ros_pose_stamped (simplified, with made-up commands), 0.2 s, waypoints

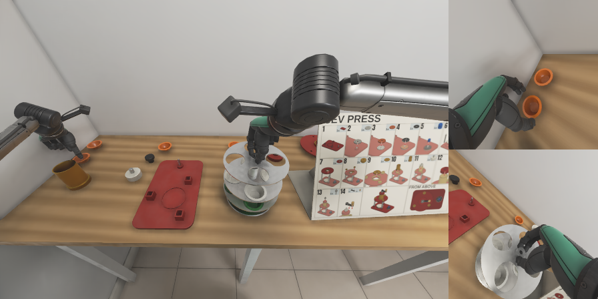R 435 -84 180, -1 0 -100, 99 11 -1, 16, tips 15 32 124, 24 64 125, 6 62 125, -10 43 56, -22 42 51. L 599 586 55, 1 2 -100, -59 -81 -2, 65, tips 15 -7 124, 23 -86 125, 7 -87 125, -10 -40 66, -22 -39 59. Base. Head 0 32. Camera 148 0 438, 77 0 -64, 0 -100 0
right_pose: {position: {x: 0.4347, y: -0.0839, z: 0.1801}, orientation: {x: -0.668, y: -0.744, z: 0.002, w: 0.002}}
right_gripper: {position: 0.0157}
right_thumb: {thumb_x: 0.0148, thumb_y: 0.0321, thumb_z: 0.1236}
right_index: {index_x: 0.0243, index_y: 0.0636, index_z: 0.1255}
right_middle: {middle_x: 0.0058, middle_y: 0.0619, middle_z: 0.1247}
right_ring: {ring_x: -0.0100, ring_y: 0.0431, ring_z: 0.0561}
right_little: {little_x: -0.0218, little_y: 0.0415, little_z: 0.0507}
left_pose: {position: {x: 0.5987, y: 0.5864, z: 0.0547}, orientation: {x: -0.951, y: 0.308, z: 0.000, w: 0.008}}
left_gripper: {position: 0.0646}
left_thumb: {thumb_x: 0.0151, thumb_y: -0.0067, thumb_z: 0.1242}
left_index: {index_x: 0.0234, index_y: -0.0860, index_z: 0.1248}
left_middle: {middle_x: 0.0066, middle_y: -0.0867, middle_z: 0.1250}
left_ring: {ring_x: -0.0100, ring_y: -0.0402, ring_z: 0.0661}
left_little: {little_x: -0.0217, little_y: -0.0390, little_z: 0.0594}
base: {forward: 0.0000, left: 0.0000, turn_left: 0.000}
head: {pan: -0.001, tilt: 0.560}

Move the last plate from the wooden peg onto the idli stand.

right_pose: {position: {x: 0.4340, y: -0.0838, z: 0.1761}, orientation: {x: -0.668, y: -0.744, z: 0.000, w: -0.001}}
right_gripper: {position: 0.0005}
right_thumb: {thumb_x: 0.0192, thumb_y: 0.0598, thumb_z: 0.1120}
right_index: {index_x: 0.0204, index_y: 0.0438, index_z: 0.1173}
right_middle: {middle_x: 0.0052, middle_y: 0.0503, middle_z: 0.1199}
right_ring: {ring_x: -0.0102, ring_y: 0.0429, ring_z: 0.0559}
right_little: {little_x: -0.0214, little_y: 0.0415, little_z: 0.0506}
left_pose: {position: {x: 0.5986, y: 0.5865, z: 0.0547}, orientation: {x: -0.949, y: 0.314, z: -0.001, w: 0.009}}
left_gripper: {position: 0.0651}
left_thumb: {thumb_x: 0.0152, thumb_y: -0.0064, thumb_z: 0.1242}
left_index: {index_x: 0.0234, index_y: -0.0861, index_z: 0.1248}
left_middle: {middle_x: 0.0066, middle_y: -0.0877, middle_z: 0.1250}
left_ring: {ring_x: -0.0102, ring_y: -0.0406, ring_z: 0.0646}
left_little: {little_x: -0.0211, little_y: -0.0391, little_z: 0.0590}
base: {forward: -0.0001, left: 0.0005, turn_left: 0.000}
head: {pan: -0.001, tilt: 0.557}
